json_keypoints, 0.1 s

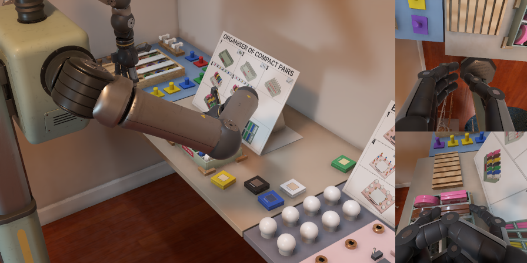R 581 72 62, 4 76 -65, 100 -5 0, 51, tips 0 -47 141, 23 -44 48, 0 22 147, -23 -45 45. L 405 292 166, 0 0 -100, 1 -100 0, 10, tips 0 15 145, 23 -13 147, 0 -13 147, -23 -13 146. Base. Camera -232 -1212 1020, 43 72 -55, 85 -53 -3
{"right": {"points": [576.4, -19.4, 139.0, 545.8, 74.0, 61.6, 616.7, 70.1, 61.4], "thumb": [0.0, -46.6, 140.8], "index": [23.0, -44.2, 48.3], "middle": [0.0, 22.0, 147.4], "ring": [-23.0, -44.8, 45.3]}, "left": {"points": [404.8, 292.3, 286.4, 405.0, 277.3, 166.4, 404.8, 307.1, 166.4], "thumb": [0.0, 14.6, 144.8], "index": [23.0, -13.1, 146.7], "middle": [0.0, -13.0, 146.9], "ring": [-23.0, -12.6, 146.4]}, "base": [0.0, 0.0, 0.000]}

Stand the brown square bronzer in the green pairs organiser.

{"right": {"points": [576.4, -19.2, 138.7, 552.7, 73.8, 61.2, 609.6, 70.7, 61.1], "thumb": [0.0, -40.0, 140.7], "index": [23.0, -43.3, 48.2], "middle": [0.0, 16.6, 146.1], "ring": [-23.0, -44.5, 43.9]}, "left": {"points": [404.8, 292.4, 286.4, 405.0, 277.5, 166.4, 404.8, 307.2, 166.4], "thumb": [0.0, 13.8, 144.5], "index": [23.0, -13.0, 146.8], "middle": [0.0, -12.9, 146.9], "ring": [-23.0, -12.3, 146.3]}, "base": [-0.2, -0.1, 0.000]}
